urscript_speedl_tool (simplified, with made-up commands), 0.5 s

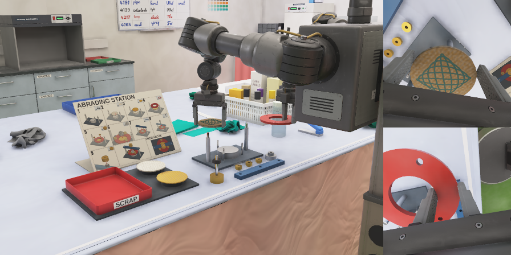R 391 424 1577, 0 100 0, 62 0 -78, 35. L 64 417 1518, 0 100 0, -93 0 37, 104. Base. Camera 596, 0 28 96, 100 2 0

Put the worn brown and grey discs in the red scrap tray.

right: speedl(in_tool([0.000, 0.000, 0.000, 0.00, 0.00, 0.00]), a=5)
right: rq_move(202)
left: speedl(in_tool([0.236, 0.129, 0.016, 0.00, 0.00, 0.00]), a=5)
left: rq_move(42)
set_base([0.000, 0.000, 0.000])
